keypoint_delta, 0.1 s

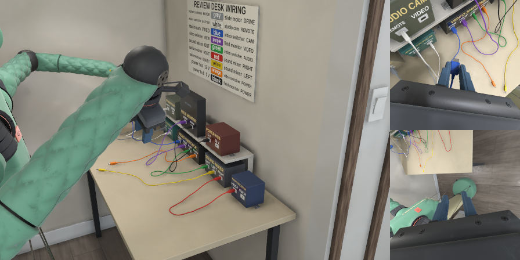R -129 344 812, -15 85 50, 51 50 -70, 30. L -290 657 1910, 45 88 -18, -37 0 -93, 20. Base. Camera 890, -1 39 92, 100 1 0

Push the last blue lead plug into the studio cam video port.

R500500500 L519506492537490539513489524 B500500500
